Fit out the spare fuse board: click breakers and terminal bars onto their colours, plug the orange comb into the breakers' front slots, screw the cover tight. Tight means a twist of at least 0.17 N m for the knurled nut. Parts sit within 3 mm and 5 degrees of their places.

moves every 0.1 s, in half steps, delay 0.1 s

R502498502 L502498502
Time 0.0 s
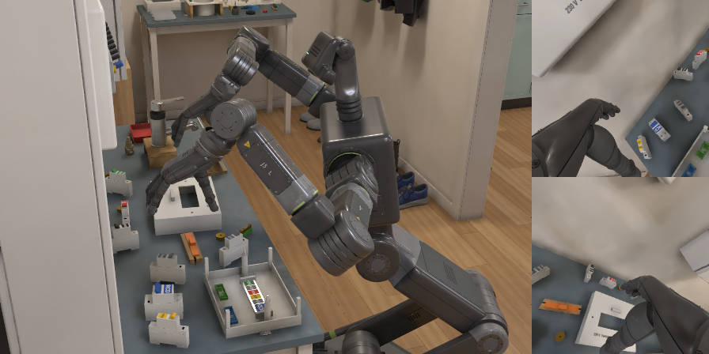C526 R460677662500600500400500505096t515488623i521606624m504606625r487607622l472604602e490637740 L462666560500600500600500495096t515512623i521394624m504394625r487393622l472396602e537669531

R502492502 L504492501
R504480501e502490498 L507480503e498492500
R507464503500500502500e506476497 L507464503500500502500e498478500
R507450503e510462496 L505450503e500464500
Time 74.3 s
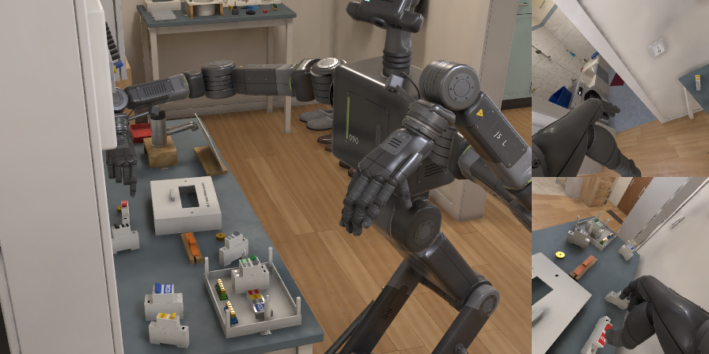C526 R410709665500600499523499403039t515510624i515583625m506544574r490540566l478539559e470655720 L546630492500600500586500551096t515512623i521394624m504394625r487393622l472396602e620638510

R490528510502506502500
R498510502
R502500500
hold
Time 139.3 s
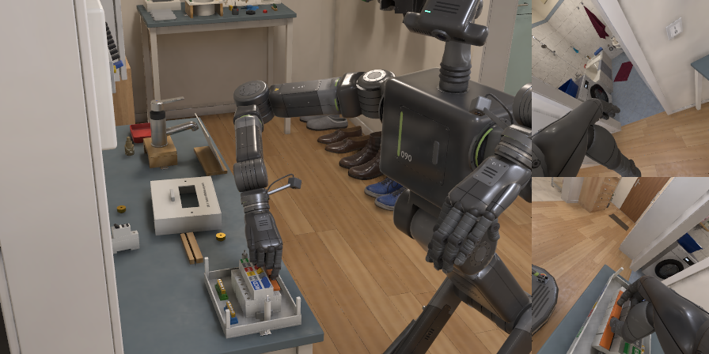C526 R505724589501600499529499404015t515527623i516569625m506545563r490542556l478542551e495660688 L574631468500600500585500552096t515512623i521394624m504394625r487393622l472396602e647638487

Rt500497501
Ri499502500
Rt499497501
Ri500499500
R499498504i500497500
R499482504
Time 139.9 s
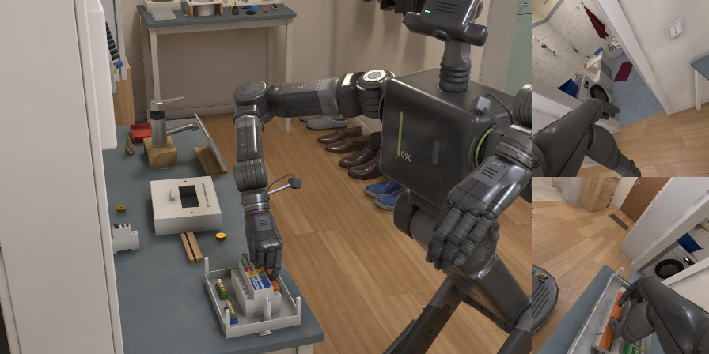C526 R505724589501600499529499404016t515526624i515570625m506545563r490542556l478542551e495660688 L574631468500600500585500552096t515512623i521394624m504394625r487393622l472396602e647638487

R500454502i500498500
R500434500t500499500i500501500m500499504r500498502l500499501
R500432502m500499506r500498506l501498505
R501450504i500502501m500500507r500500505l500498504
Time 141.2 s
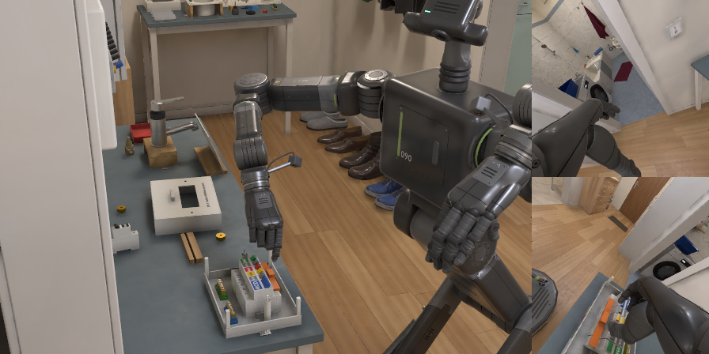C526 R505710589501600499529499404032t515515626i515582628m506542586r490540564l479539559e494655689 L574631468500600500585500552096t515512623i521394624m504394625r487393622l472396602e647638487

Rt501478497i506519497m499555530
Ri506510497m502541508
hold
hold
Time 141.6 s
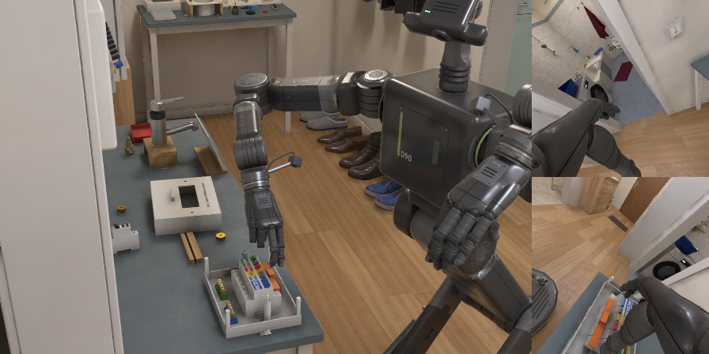C526 R505710589501600499529499404096t515489623i523604625m505601626r490540566l479539559e494655689 L574631468500600500585500552096t515512623i521394624m504394625r487393622l472396602e647638487

R484494523500512500500t500502501i500494501m501496500
R466490549500524500500t500508501i500488501m500489500
R445490579500538500500t500513501i500485501m500487500
R432494599500548500500t500513501i500487500m500488500
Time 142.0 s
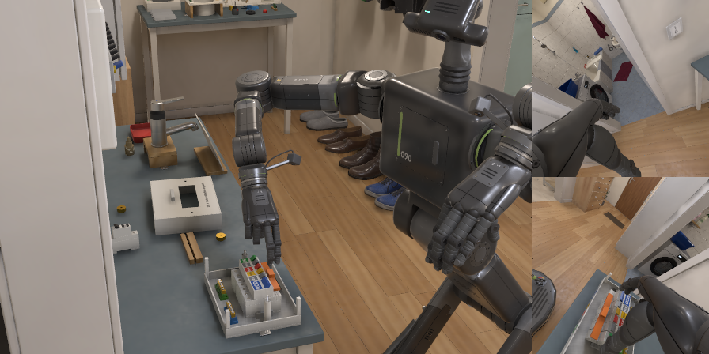C526 R502709593501600499522499402095t515490624i524599625m506600625r490540566l479539559e496654694 L574631468500600501585500552096t515512623i521394624m504394625r487393622l472396602e647638487

R424498611500554500500i500488500m500488500e557472596
R422500615502554500500i500488500m500488500
R422498613502554500500t499502498i500488500m500488500
R420500611502556500500t499507499i500488500m500488500
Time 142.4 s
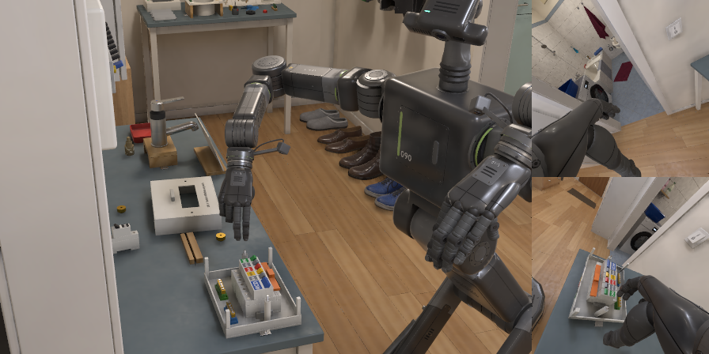C526 R486709617501600499482499402063t515503625i524581625m506583625r490540566l479539559e510648717 L574630469500600500585500552096t515512623i521394624m504394625r487393622l472396602e647638487

R420500611500556500500t500510499i500488500m500488500
R422500611500554500500t500511500i500495500m500489500
R420498613502556500500t500512500i500495500m500495500
R420498613502556500500t500512500m500496500
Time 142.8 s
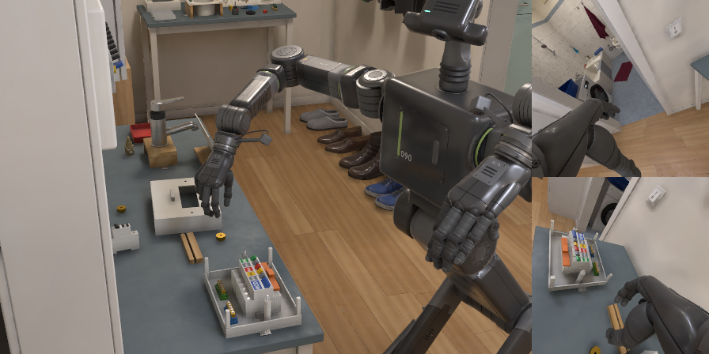C526 R470709640501600499446500416040t515514624i524569625m506569625r490540566l479539559e522645728 L574630469500600500585500552096t515512623i521394624m504394625r487393622l472396602e647638487

R420498613502556502500t500511500
R422500611502554502500t500502500i500498500m500497500
R421500609502554502500t501508498i499494499m500494498r500500498l500501498
R419500609500556500500t500503500i500499500m500501500r499500500l500501500
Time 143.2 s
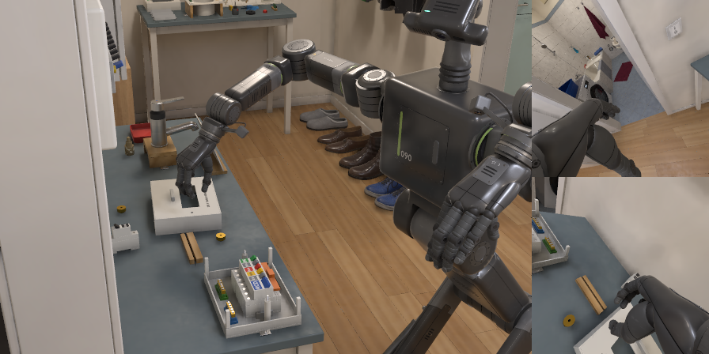C526 R454709663500600499417500444027t515524624i524566625m506566625r490540566l479539559e527643732 L574630469500600500585500552096t515512623i521394624m504394625r487393622l472396602e647638487

R425508604500552500500t501508498i500497499m500498499r500500499
R433518595502546502500t500498501i501503500m500503501r500500501l500500501
R453532567502534502500t500499501
R474540537502520502500i500503501
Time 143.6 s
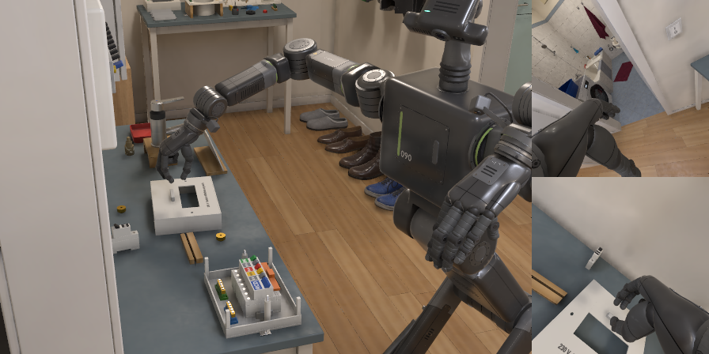C526 R439711684500600500403500475021t516529624i524564625m506565625r490540565l479539559e526644731 L574630469500600500585500552096t515512623i521394624m504394625r487393622l472396602e647638487

R490530512
R496512501
R500500498500500500500
hold
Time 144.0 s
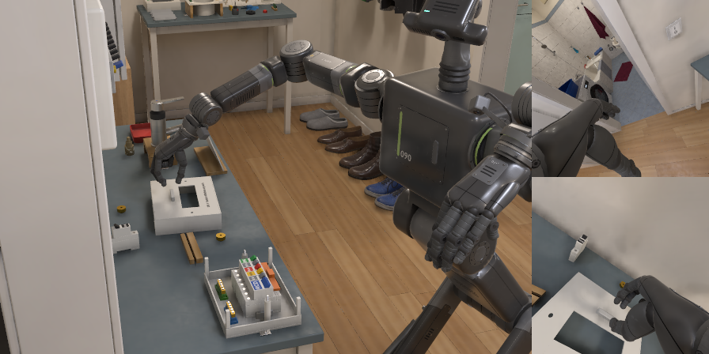C526 R437716687500600500402500481024t515527625i524566626m506566625r490540566l478539559e525644730 L574630469500600500585500552096t515512623i521394624m504394625r487393622l472396602e647638487

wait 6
R500500498
hold
hold
R500498498
hold
hold
R502516498
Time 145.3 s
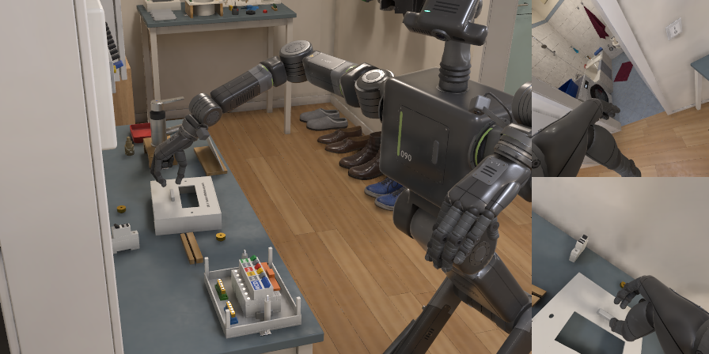C526 R437716686500600500402500481024t515527625i524566626m506566625r490540566l478539559e525645730 L574630469500600500585500552096t515512623i521394624m504394625r487393622l472396602e647638487

R502532498
R500540498
R498534498
R500528498
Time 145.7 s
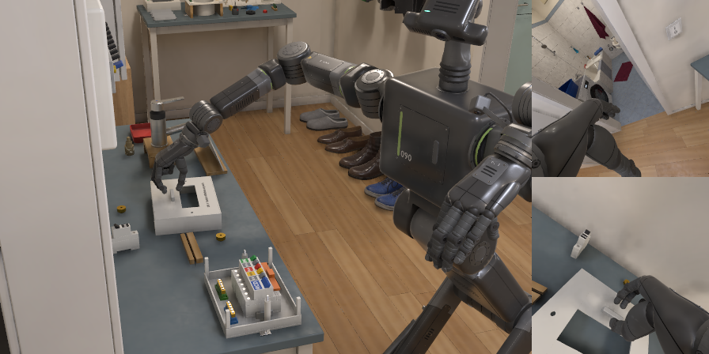C526 R437723686500600500402500481024t515527625i524566626m506566625r490540566l478539559e523646729 L574630469500600500585500552096t515512623i521394624m504394625r487393622l472396602e647638487

R502520500
R502512500
hold
hold
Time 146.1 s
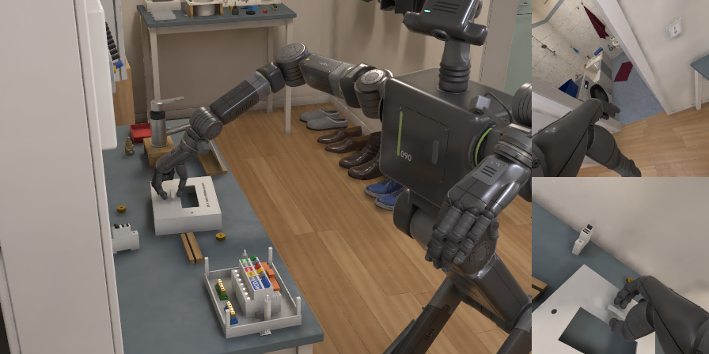C526 R437726686500600500402500481024t515528625i524566626m506566625r490540566l478539559e523647728 L574630469500600500585500552096t515512623i521394624m504394625r487393622l472396602e647638487

Rt500504500i500497500m500498500
Rt500506500i500494500m500495500
hold
Rt500507500i500494500m500495500
Rt500503500i500498500m500498500
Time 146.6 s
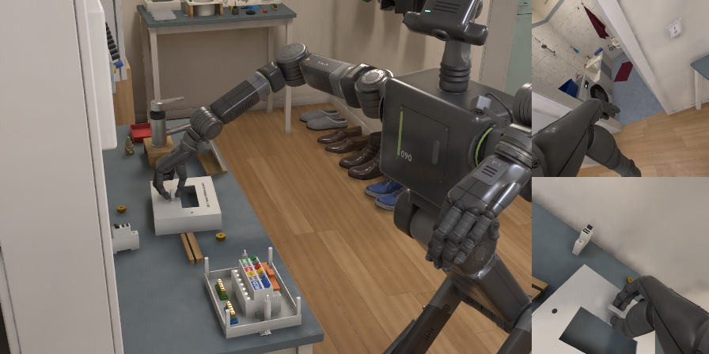C526 R437726686500600500402500481014t515532625i524561626m506562625r490540566l478539559e523647728 L574630469500600500585500552096t515512623i521394624m504394625r487393622l472396602e647638487

Rt500510497i499495499m500496499r500500499l501500499
R498498500t501516494i499492497m500493497r500500497l501500497
R498484500t502521492i498489496m499490496
R498466500t502521492i498488496m499490496r500500497
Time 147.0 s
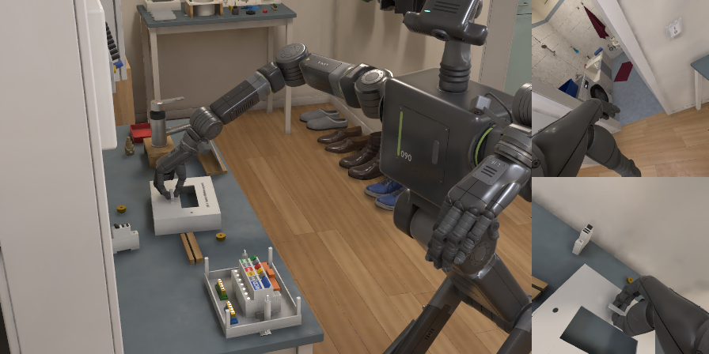C526 R437726686500600500402500481006t515537624i523558625m507558625r490540564l479539558e523647728 L574630469500600500585500552096t515512623i521394624m504394625r487393622l472396602e647638487

R500458498r500500497l500500498
R500462498l500500498
R502476500m500492496r500500497l500501498
Rr500500497l501501498
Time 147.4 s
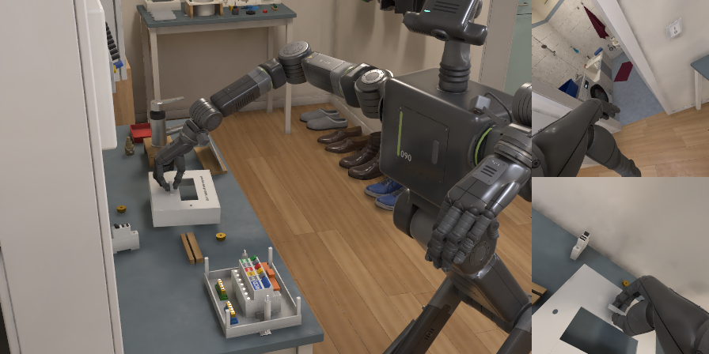C526 R437719686500600500402500481005t515537624i523557625m506557625r490540560l479540555e524645730 L574630469500600500585500552096t515512623i521394624m504394625r487393622l472396602e647638487

hold
R498498498r500501498l500501498
hold
R500482498
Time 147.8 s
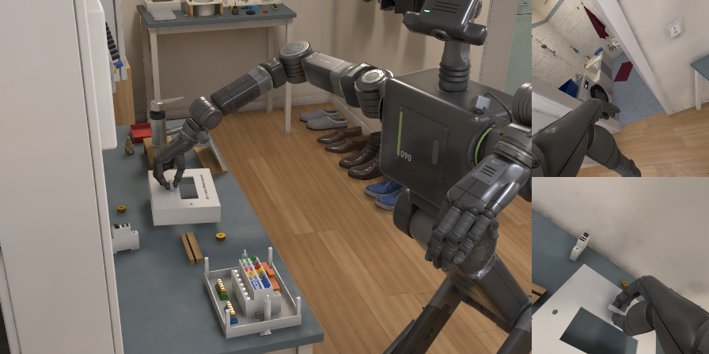C526 R437719686500600500402500481005t515537624i523557625m507557624r491541558l479541552e524645730 L573630469500600500585500552096t515512623i521394624m504394625r487393622l472396602e647638487

R501454496t503521491r499501499l500501498
R501434473
R501432437
R500446396502498498500r500501499
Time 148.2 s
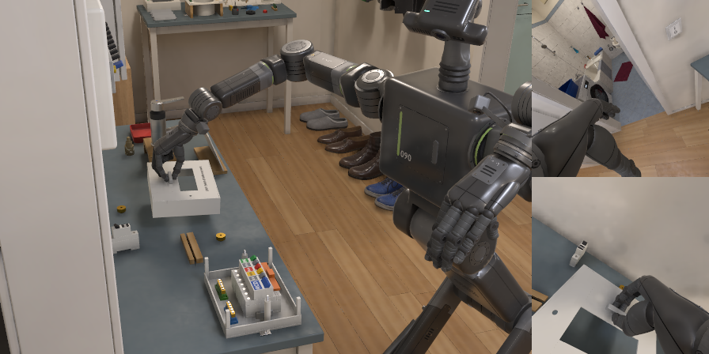C526 R437708681500600500402500481005t515537624i523557625m507557625r490542557l478542551e524644730 L574630469500600500585500552096t515512623i521394624m504394625r487393622l472396602e647638487

R500466372502496498500
R502480362500496498500
R505484363500498498500
R513482362500498498500
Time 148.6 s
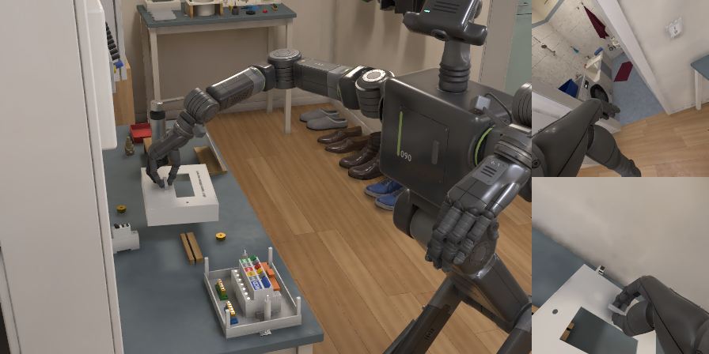C526 R437703654501600500402501479005t515537624i523557625m507557625r490542556l478542551e512649719 L573630469500600500585500552096t515512623i521394624m504394625r487393622l472396602e647638487

R523482364500496498500e438512425
R536484370500496498500e447504430
R550482376500496498500
R562482380
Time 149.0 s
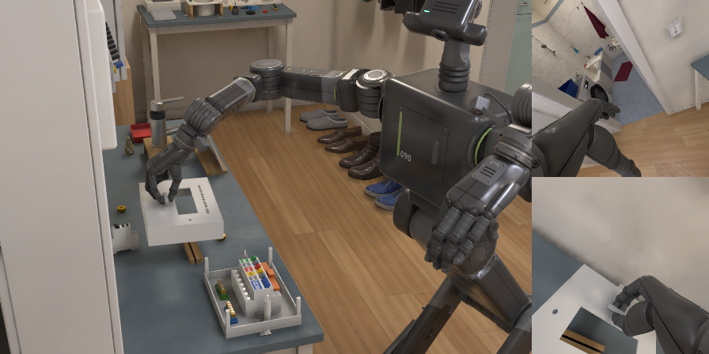C526 R442701631502600500403502477005t515537624i523557625m507557625r490542556l478542551e503650708 L573631468500600500585500552096t515512623i521394624m504394625r487393622l472396602e647638487

R573482384500498498500
R583484392500496498500
R594484396499496496500e468502422
R597486406e472498422
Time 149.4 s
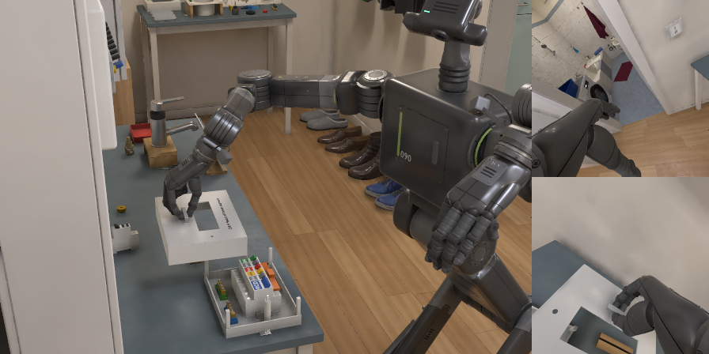C526 R460697605504600500403504475005t515537624i523557625m507557625r490542556l478542551e494653690 L573631468500600500585500552096t515512623i521394624m504394625r487393622l472396602e647638487

R600484408500498498500
R596488412500496498500
R589494418
R570512437
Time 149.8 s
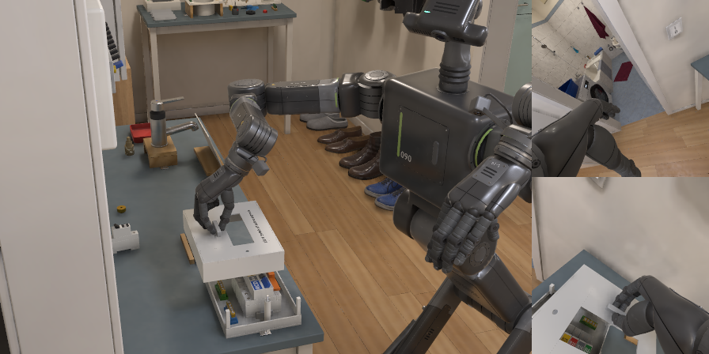C526 R479695586505600500404504473005t515537624i523557625m507557625r490542556l478542551e490654672 L574631468500600500585500552096t515512623i521394624m504394625r487393622l472396602e647638487

R546538462500498498500
R522556484e503522481
R508558497500500498500
R500540502
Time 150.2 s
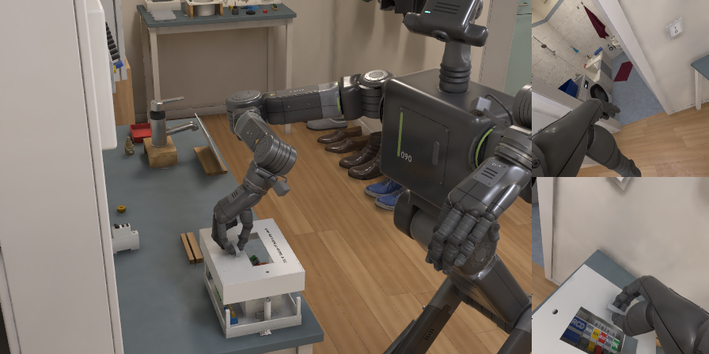C526 R486704580505600500404505472005t515537624i523557625m507557625r490542556l478542551e490657665 L574631468500600500585500552096t515512623i521394624m504394625r487393622l472396602e647638487

R501520504
hold
hold
R500496502
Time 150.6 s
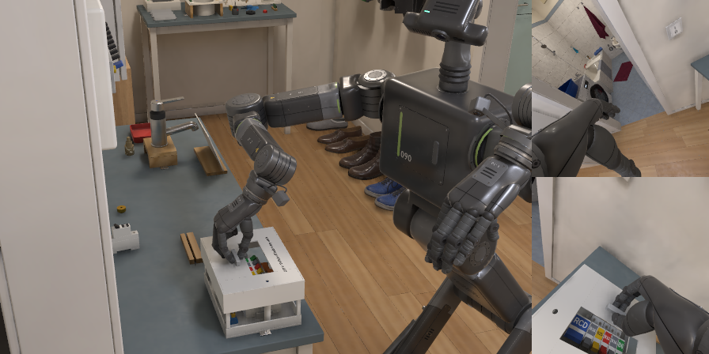C526 R486708580505600500404505472005t515537624i523557625m507557625r490542556l478542551e490660665 L574631468500600501585500552096t515512623i521394624m504394625r487393622l472396602e647638487

hold
hold
R501496504
R501496506
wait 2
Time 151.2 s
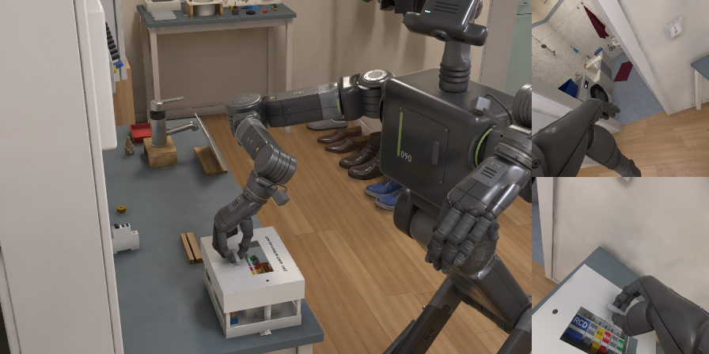C526 R486708581505600500404505472005t515537624i523557625m507557625r490542556l478542551e490660666 L573631468500600500585500552096t515512623i521394624m504394625r487393622l472396602e647638487

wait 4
R500512502
R501528504498500498500
R501540504
R501538504
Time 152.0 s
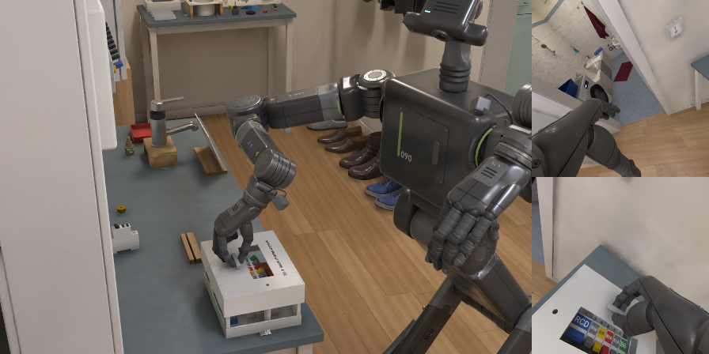C526 R486713581506600499404506472005t515537624i523557625m507557625r490542556l478542551e491662666 L574631468500600500585500552096t515512623i521394624m504394625r487393622l472396602e647638487

R500538502
R500534502
R500524502
R500512502
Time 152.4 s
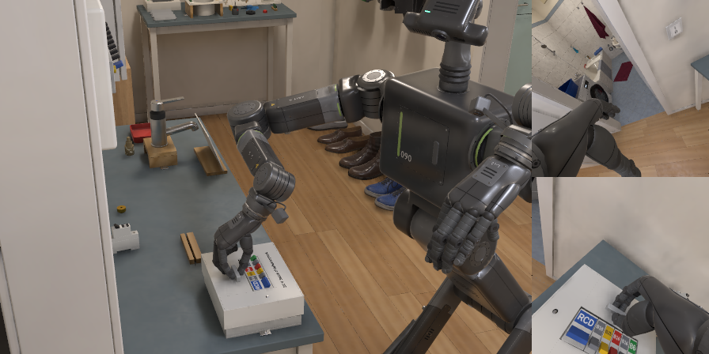C526 R486720581506600499404506472005t515537624i523557625m507557625r490542556l478542551e492666667 L573631468500600500585500552096t515512623i521394624m504394625r487393622l472396602e647638487

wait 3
Rt502515495i499492497m499494497
Rt501505498i500497499m500498499
Rt500499500i500501500m500501500
R501498504t500499500i500502500
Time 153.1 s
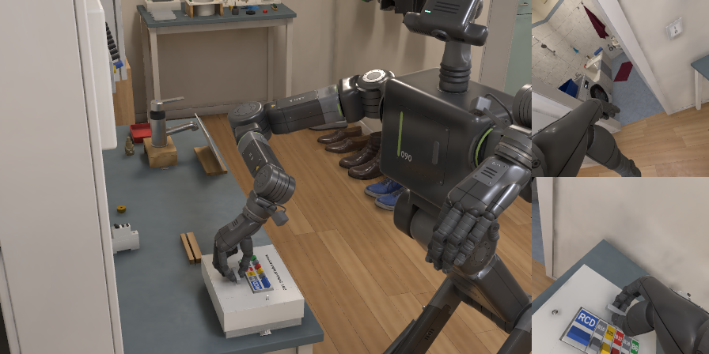C526 R486720581506600499404505472007t515535624i523556625m506557624r490542556l478542551e492666666 L574631468500600500585500552096t515512623i521394624m504394625r487393622l472396602e647638487

Rt500499500i500503500m500502500
Rt500498500i500503500m500503500
Rt500495500i500507500m500506500r500499501l500499501
Rt500494500i500508500r500497503
Ri500508500r500498506l500499504
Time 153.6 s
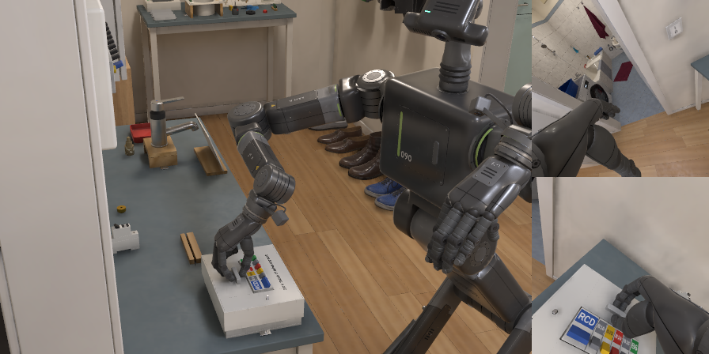C526 R486720581506600499404506472013t515533624i523560625m507561624r490542556l478542551e492666667 L574631468500600500585500552096t515512623i521394624m504394625r487393622l472396602e647638487

Ri500506500l501497505
Rm500501501l501498506
Ri500502501r500500502
Rt500497501r500500502l500501503
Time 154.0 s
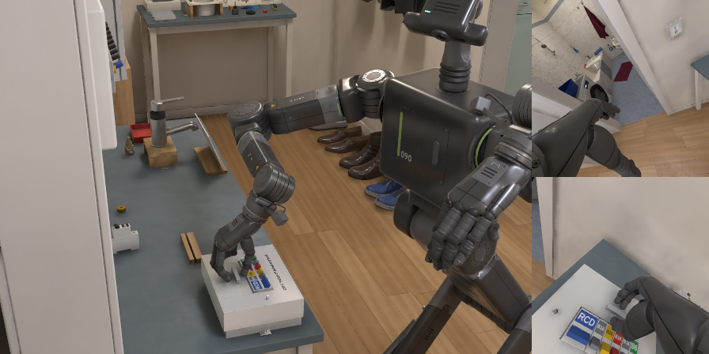C526 R486720581506600499404506472022t515530624i523568625m507565625r490540562l479539556e492666667 L574631468500600500585500552096t515512623i521394624m504394625r487393622l472396602e647638487

R500498502i501498501r500500502l500500502
R498494502t500493501i501502500m500505500r500500502
R492472510500494500500t500489500i501506500m500508500r500500502
R479450522500484502500t500488500i500505500e494466536
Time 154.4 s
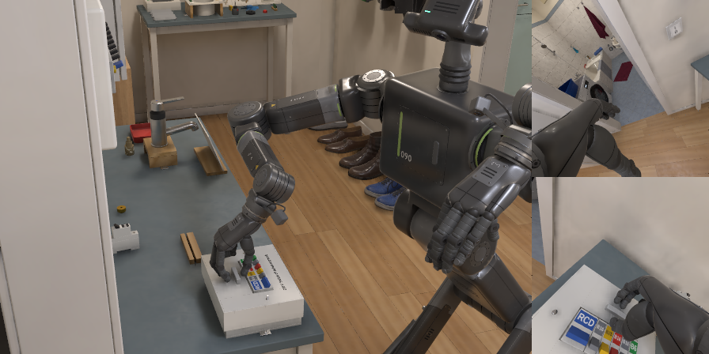C526 R485718581506600499404506471030t515525625i524570626m507569625r490540565l479539559e492665667 L573631468500600500585500552096t515512623i521394624m504394625r487393622l472396602e647638487

R452452549498462502500t500493500e501454585
R426468574496442503500t499500500m500501500
R414486590496432503500t500503500
R418494591496432503500e532464612
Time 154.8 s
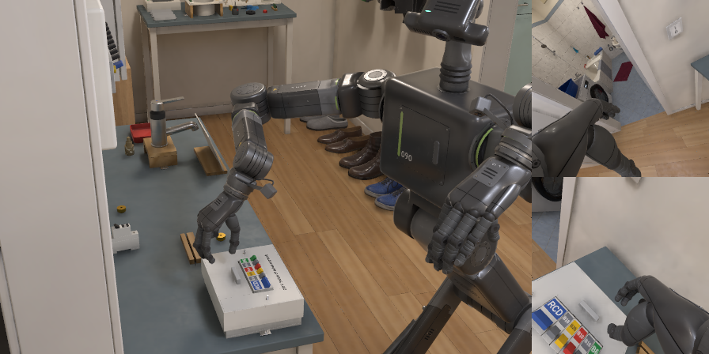C526 R472711594505600500420504440038t515519625i524573626m507573625r490540566l479539559e494657688 L573631468500600500585500552096t515512623i521394624m504394625r487393622l472396602e647638487

R434498591496434503500e532464590
R455496589496438503500t500501500
R471498590498440502500
R490500597498438502500
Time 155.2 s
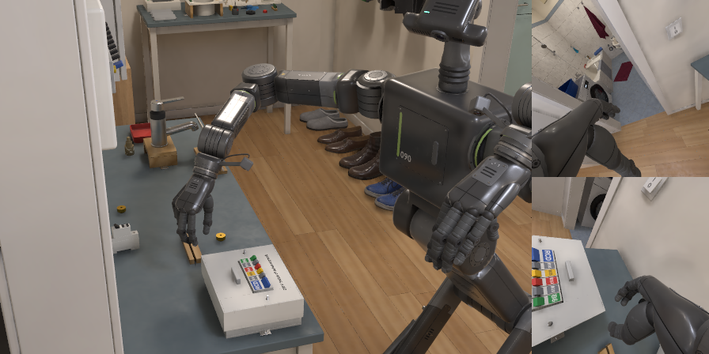C526 R462711612503600500453502412037t515521625i524573626m507573625r490540566l479539559e501652705 L574631468500600500585500552096t515512623i521394624m504394625r487393622l472396602e647638487

R509500608498434502500
R527498619498432502500
R542500627498430502500
R549516619498434502500
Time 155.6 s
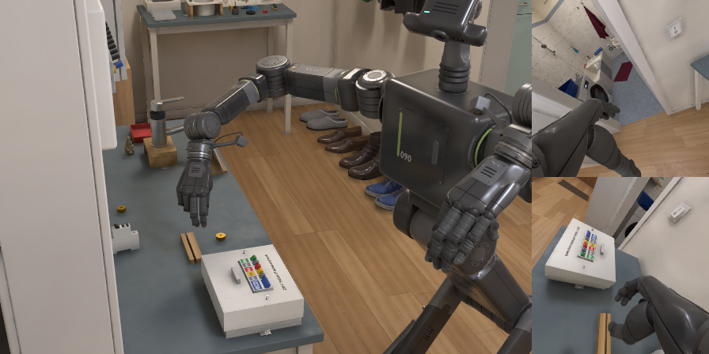C526 R465711632501600500491500400037t515521625i524573626m507573625r490540566l479539559e508650715 L573630468500600500585500552096t515512623i521394624m504394625r487393622l472396602e647638487

R546546604500442502500
R535570573502456500500
R519576539502476500500
R506558513500490500500
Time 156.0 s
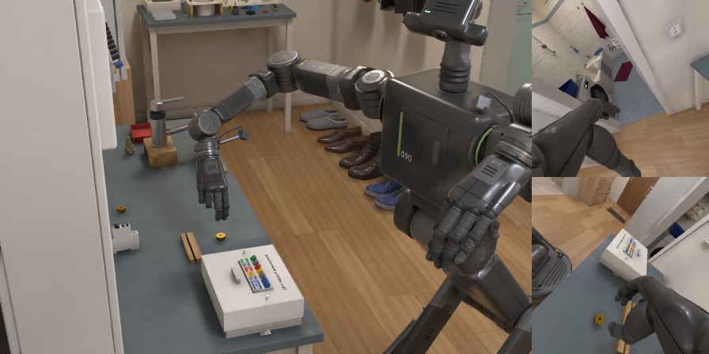C526 R473723651500600500527500404037t515521625i524573626m507573625r490540566l479539559e516650723 L574630469500600500585500552096t515512623i521394624m504394625r487393622l472396602e647638487

R502530502
hold
hold
hold
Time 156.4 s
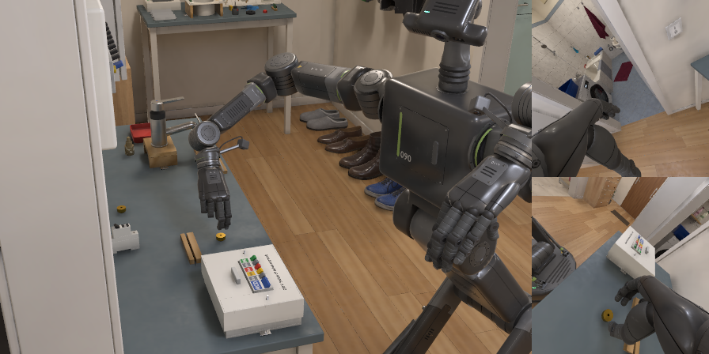C526 R473727651500600499528500404037t515521625i524573626m507573625r490540566l479539559e515651722 L574630469500600500585500552096t515512623i521394624m504394625r487393622l472396602e647638487

hold
R500500498
R499500496
hold
hold
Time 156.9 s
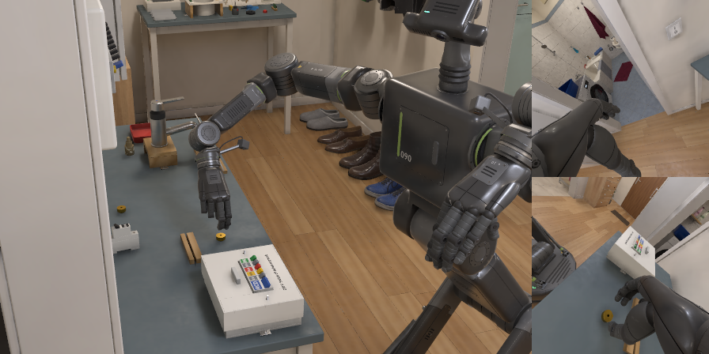C526 R473727651500600500528500404037t515521625i524573626m507573625r490540566l479539559e515651722 L574630469500600500585500552096t515512623i521394624m504394625r487393622l472396602e647638487

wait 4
R500518500
R500536500502500500500
R500546500
R500540500
